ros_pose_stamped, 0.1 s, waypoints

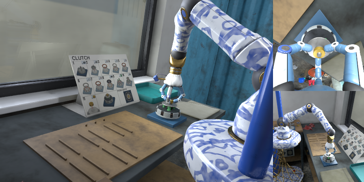R 594 -22 94, 1 0 -100, 76 -65 1, 35, tips 0 -27 132, 22 12 131, -22 12 132. Base. Camera -345 534 426, 90 -36 -27, -33 -93 13
pose: {position: {x: 0.5936, y: -0.0219, z: 0.0943}, orientation: {x: 0.908, y: 0.419, z: 0.006, w: 0.002}}
gripper: {position: 0.0348}
thumb: {thumb_x: 0.0000, thumb_y: -0.0266, thumb_z: 0.1320}
index: {index_x: 0.0217, index_y: 0.0116, index_z: 0.1312}
middle: {middle_x: -0.0221, middle_y: 0.0116, middle_z: 0.1319}
base: {forward: 0.0000, left: 0.0000, turn_left: 0.000}

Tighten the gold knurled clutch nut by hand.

pose: {position: {x: 0.5936, y: -0.0219, z: 0.0944}, orientation: {x: 0.713, y: 0.701, z: 0.004, w: 0.002}}
gripper: {position: 0.0340}
thumb: {thumb_x: 0.0000, thumb_y: -0.0259, thumb_z: 0.1321}
index: {index_x: 0.0213, index_y: 0.0124, index_z: 0.1317}
middle: {middle_x: -0.0208, middle_y: 0.0112, middle_z: 0.1318}
base: {forward: -0.0001, left: 0.0002, turn_left: 0.000}
